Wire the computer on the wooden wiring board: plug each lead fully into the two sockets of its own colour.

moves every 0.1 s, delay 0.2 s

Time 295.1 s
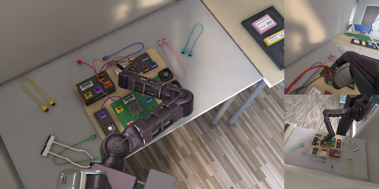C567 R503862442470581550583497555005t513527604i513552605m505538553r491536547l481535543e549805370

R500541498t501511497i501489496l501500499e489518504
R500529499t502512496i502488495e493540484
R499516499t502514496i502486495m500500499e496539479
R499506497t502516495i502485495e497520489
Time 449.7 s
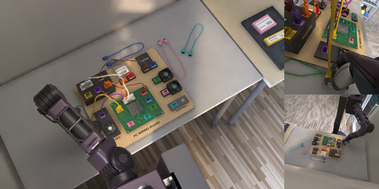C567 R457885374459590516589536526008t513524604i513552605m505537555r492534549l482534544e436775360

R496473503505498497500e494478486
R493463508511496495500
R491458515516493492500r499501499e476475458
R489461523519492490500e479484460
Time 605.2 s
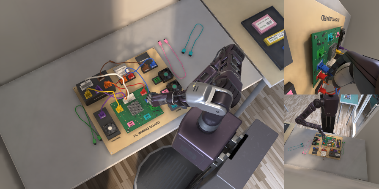C567 R527883413455554571419507442004t513528605i513553606m506537562r492534556l482532550e610826434

Ri501495499
Ri501494499
Ri501493499
Ri502492498
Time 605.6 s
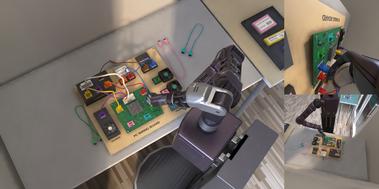C567 R526883413454553571419506442005t513528605i512554606m506537562r492534556l482532550e610826434

Ri502491498
hold
Ri502490498
hold
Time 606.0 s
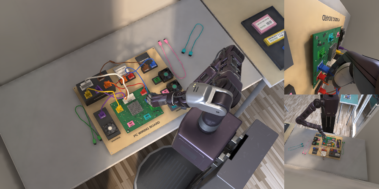C567 R526883413454553571419506442005t513528605i512554606m506537562r492534556l482532550e610826434

Ri502489498
Ri502489497
Ri502489497
Ri502488497
Ri502488497
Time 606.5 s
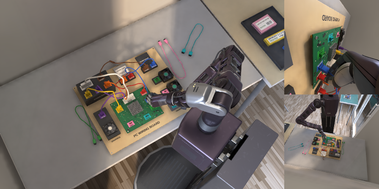C567 R526883413454553571419506442004t513528605i513553606m506537562r492534556l482532550e610826434

Ri502488496
hold
Ri503487496
hold
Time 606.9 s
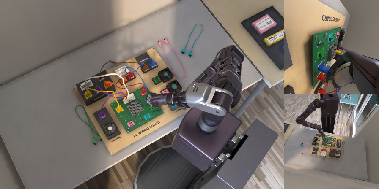C567 R526883413454553571419506442004t513528605i513553606m506537562r492534556l482532550e610826434

Ri503487496
Ri503486496
hold
hold
Ri503485495
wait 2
Ri503485495
hold
R506510500i503485495
R506508498i503484495
Ri503484494
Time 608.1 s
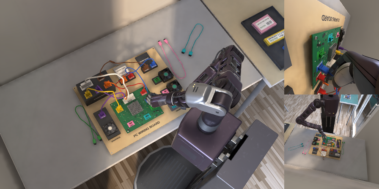C567 R526883412454553571419506442004t513528605i513552606m506537562r492534556l482532550e610826434

hold
R505511502
R505513502
hold
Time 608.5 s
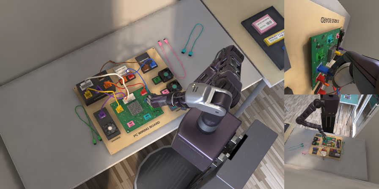C567 R526883411454554571419507442003t513528605i513551605m506537562r492534556l482532550e610827434

R506513503
hold
hold
R502508502499501498500t500494500i503490496
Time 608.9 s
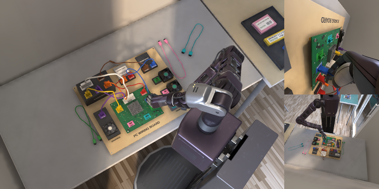C567 R526883411453553571419506442003t513528605i513551605m506537562r492534556l482532550e610827434

R499502500500500499500t500492500i502493496
R502496495500500499500i502495497e498499502
R507489489i502497497
R511480483i501498498
R510475482i499507502
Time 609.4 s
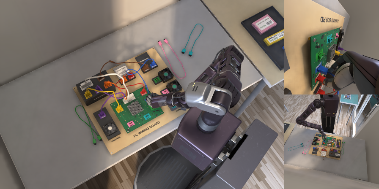C567 R526883411453553571419506442010t513522605i514551604m506537562r492534556l482532550e610827434

R506476488i498510503
R501482495
R499490499i499505501
hold
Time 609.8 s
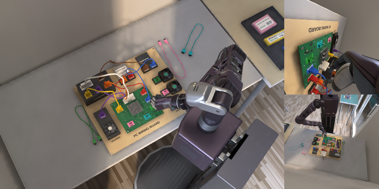C567 R531874405454554571419506442012t513520605i514554604m506537562r492534556l482532550e612825434

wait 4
R499501499
hold
hold
hold
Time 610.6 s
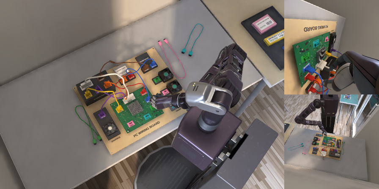C567 R530871405454554571419506442015t513520605i513558605m506537562r492534556l482532550e613824435

R490493513
R483487525
R486490520
R494496507
hold
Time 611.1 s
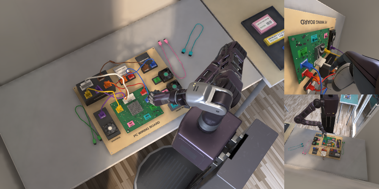C567 R526868411454554571419506442015t513520605i513558605m506537562r492534556l482532550e612820437

hold
hold
hold
B498504497
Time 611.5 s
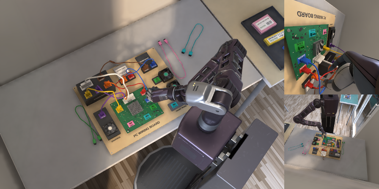C567 R526868412454554571419506442015t513520605i513558605m506537562r492534556l482532550e612820437

B493514488
B485528477
B479540467
B476547462
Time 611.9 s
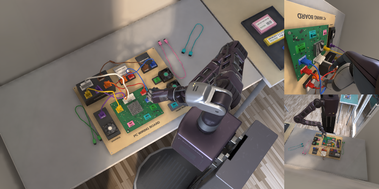C567 R527868410455554571417506444015t513520605i513558605m506537562r492534556l482532550e612820434

B476547462
B479541467
B485530475
B493515487
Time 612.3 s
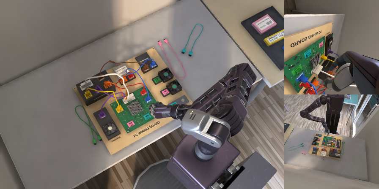C567 R531867390464553577411506454015t513520605i513558605m506537562r492534556l482532550e619820404

hold
hold
hold
hold
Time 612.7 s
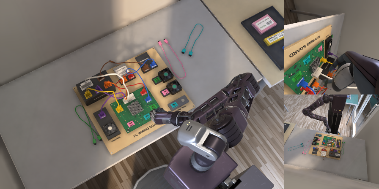C567 R531868388466554577410506456015t513520605i513558605m506537562r492534556l482532550e620820398

hold
hold
hold
hold
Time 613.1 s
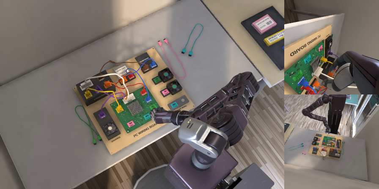C567 R531868388466554577410506456015t513520605i513558605m506537562r492534556l482532550e620820399

R485499495t500503500
R469496491t500507499i500495499m500500499r500500499
R454489491500499498500t500502500i499498500m499500500r500499500
R446482492499498495500t500504499i500497500r500500499
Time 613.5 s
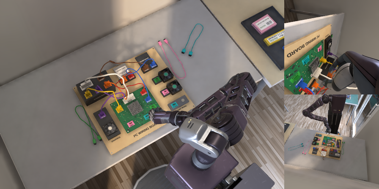C567 R526867386466554577410506456012t513522604i513558605m506537562r492534556l482532550e614824399

R443477492497497493500t500498501i500501501m500500501r500500501e433504515
R444475492495497491500t500498500e430494514
R443475491491498489500e427486511
R443477488486499487500e428479506
